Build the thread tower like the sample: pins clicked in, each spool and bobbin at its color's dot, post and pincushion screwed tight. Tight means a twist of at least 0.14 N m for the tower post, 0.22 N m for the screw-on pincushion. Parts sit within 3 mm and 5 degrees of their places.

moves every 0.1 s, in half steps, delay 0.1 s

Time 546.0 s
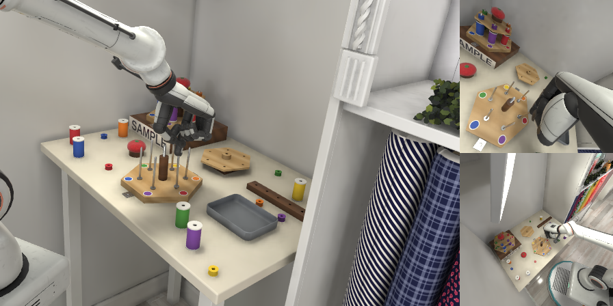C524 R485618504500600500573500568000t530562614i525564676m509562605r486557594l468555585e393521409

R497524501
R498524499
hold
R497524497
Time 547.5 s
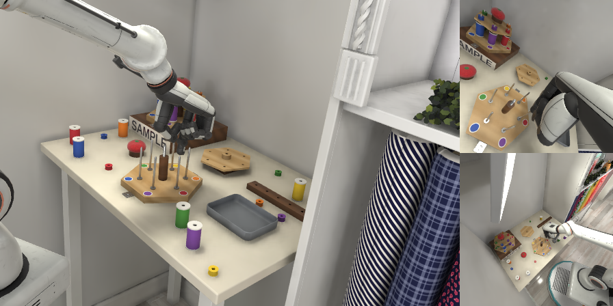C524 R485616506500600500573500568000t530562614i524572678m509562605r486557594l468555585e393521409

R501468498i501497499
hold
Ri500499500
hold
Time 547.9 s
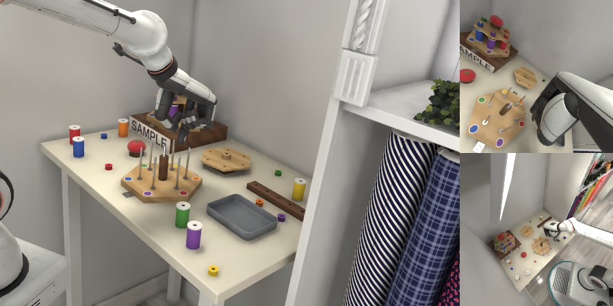C524 R485611506500600500573500568000t530562614i525569677m509562605r486557594l468555585e392521408

hold
hold
Rt499501503i500504501m500500501
Rt499500521i499524505m499501516
Rt495477552i501546506m498513545
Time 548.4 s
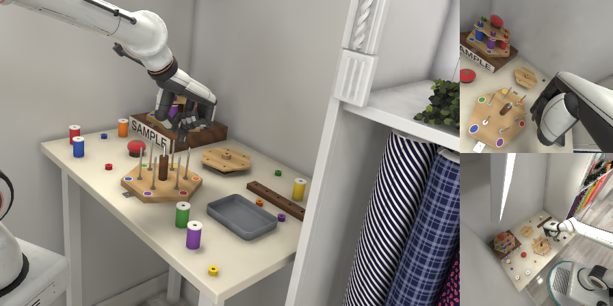C524 R485611506500600500573500568000t530563617i524571678m509562607r486557594l468555585e392521409

Rt493437557i503565500m498553565l501500500
Rt494430534i507553495m501582550
Rt497450507i509531494m502558523l501500500
Rt499478497m502533502
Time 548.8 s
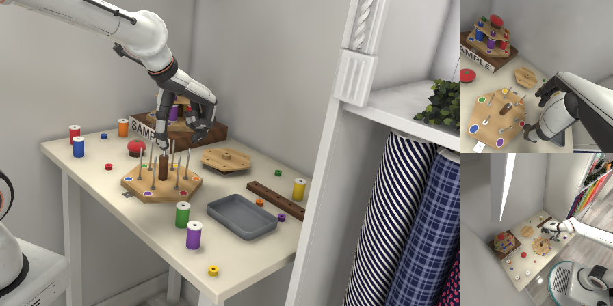C524 R485611506500600500573500568099t523506678i528638680m507614676r486557594l469555585e392521409

Rt499492498m501513499
hold
hold
R506496500t500506501i500495501m500494500
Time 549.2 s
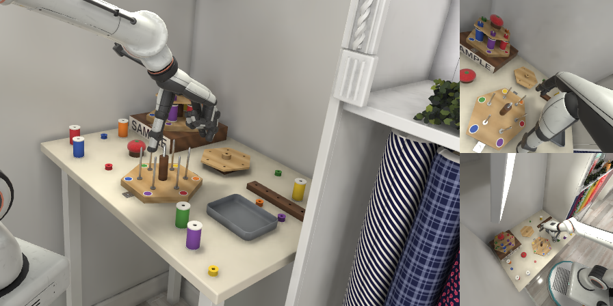C524 R485611506500600500573500568136t521485675i534649677m509648678r486557594l469555585e392521409

R516494501t500511502i500489501m500488500
R530496504t500515501i500488501m500489500
R541502505t500512500i500489500m500489500
R551506506t500509500i500490500m500488500
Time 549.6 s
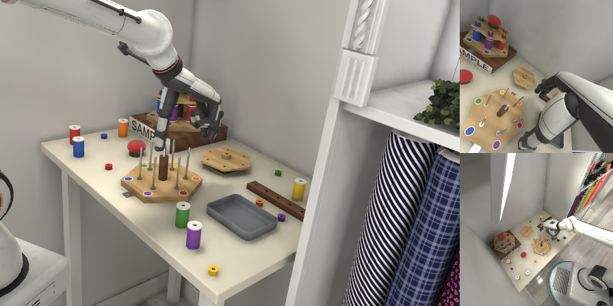C524 R489610506500600500573500568120t522496677i534637678m509638678r486557594l469555585e394521411

R561508507t500510500i500490500m500488500
R567510507t500512500i500490500m500488500
R569512508501502498500t500510500i500490500m500488500
R571512508t500509500i500490500m500488500
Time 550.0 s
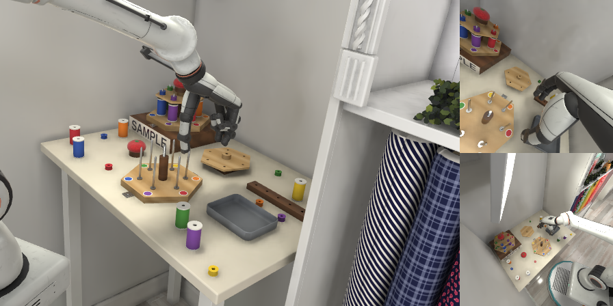C524 R503613508499600500573501568088t522512677i534622678m509621678r486557594l469555585e406520421

R571512508t500509500i500489500m500488500
R573512509t500509500i500489500m500489500
R573512507t500509500i500494500m500494500
R571512508t500508500i500494500m500496500
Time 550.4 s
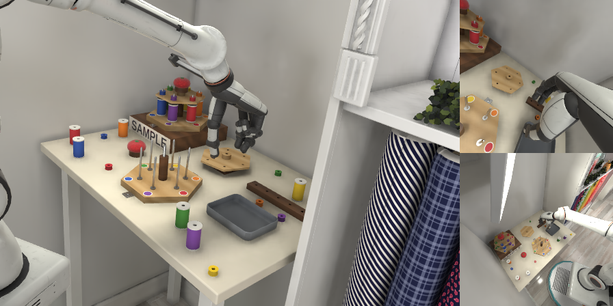C524 R519616510499600500573501568062t522523677i534608678m509605678r486557594l469555585e418522429

R571512508t500502499i500496499m500497499r500500499l501501499
R571512508m500499500r500501500l501500500
R571512508t500502500i500498500m500499500l501500500
R571512508t500508499i500496500m500497499r500500498l500500498
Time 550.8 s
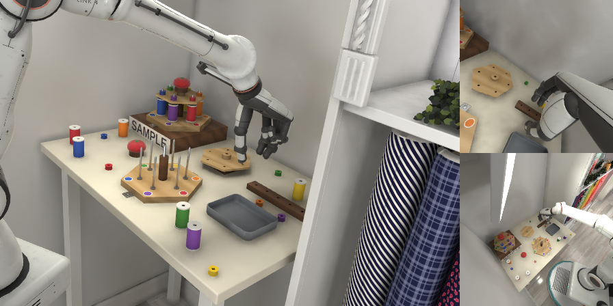C524 R533619512499600500573501568054t522528676i534603678m509602678r486557593l470556584e427525433

R571510508t500499500i500501500m500501500r500499500l501500500
R565510508t499499500i500501500r500500501l500500501
R561510507r500500501
R555510505
